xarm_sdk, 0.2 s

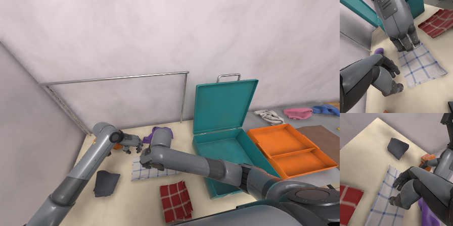R 361 30 86, -6 -25 -97, 23 94 -26, 28, tips 17 24 123, 26 69 124, 6 69 125, -15 69 121. L 461 136 77, -2 14 -99, -17 97 14, 27, tips 17 -25 124, 25 -69 125, 6 -69 125, -15 -69 121. Base. Head -10 45. Camera 130 -14 682, 70 -12 -71, -17 -98 0
right.set_servo_cartesian([361.4, 30.2, 85.6, -165.0, 0.0, 165.9])
right.set_gripper_position(246)
right.move_thumb(16.9, 24.5, 123.4)
right.move_index(25.5, 68.7, 124.5)
right.move_middle(5.6, 68.8, 124.5)
right.move_ring(-14.5, 69.0, 121.2)
left.set_servo_cartesian([460.5, 136.1, 77.3, 172.0, 0.1, -169.9])
left.set_gripper_position(242)
left.move_thumb(16.5, -24.8, 123.5)
left.move_index(25.5, -68.6, 124.9)
left.move_middle(5.6, -68.6, 124.8)
left.move_ring(-14.6, -69.1, 121.1)
base.move(0.0, 0.0, 0.0)
head.move(-9.9, 45.1)

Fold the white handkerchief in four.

right.set_servo_cartesian([357.4, 45.5, 81.4, -166.5, -0.1, 170.9])
right.set_gripper_position(247)
right.move_thumb(17.0, 24.2, 123.5)
right.move_index(25.4, 68.8, 124.5)
right.move_ring(-14.5, 69.1, 121.2)
left.set_servo_cartesian([458.1, 137.4, 73.1, 173.1, 0.2, -174.9])
left.move_thumb(16.6, -24.6, 123.6)
left.move_index(25.4, -68.6, 124.8)
left.move_ring(-14.5, -69.2, 121.1)
base.move(-0.1, 0.0, 0.0)
